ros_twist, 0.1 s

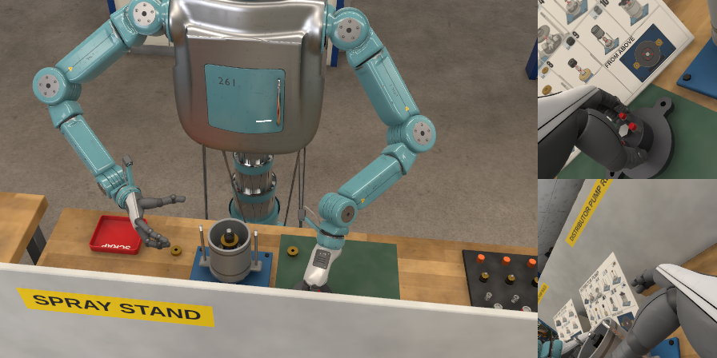R 422 -127 179, 6 100 -1, 100 -6 1, 96, tips 15 -21 118, 21 115 119, 4 111 121. L 485 213 33, 0 0 -100, -97 22 0, 43, tips 15 -18 124, 24 -76 126, 5 -75 125. Base. Camera 1252 190 1190, -70 -8 -71, -12 99 1

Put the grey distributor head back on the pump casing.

right_twist: {linear: {x: 0.000, y: 0.000, z: 0.000}, angular: {x: 0.00, y: 0.00, z: 0.00}}
right_gripper: {position: 0.079}
right_thumb: {thumb_x: 0.000, thumb_y: 0.031, thumb_z: 0.013}
right_index: {index_x: -0.014, index_y: -0.021, index_z: 0.004}
right_middle: {middle_x: 0.010, middle_y: -0.150, middle_z: -0.194}
left_twist: {linear: {x: 0.000, y: 0.000, z: 0.000}, angular: {x: 0.00, y: 0.00, z: 0.00}}
left_gripper: {position: 0.028}
left_thumb: {thumb_x: 0.000, thumb_y: 0.000, thumb_z: 0.000}
left_index: {index_x: 0.000, index_y: 0.000, index_z: 0.000}
left_middle: {middle_x: 0.000, middle_y: 0.000, middle_z: 0.000}
cmd_vel: {linear: {x: 0.000, y: 0.000}, angular: {z: 0.00}}
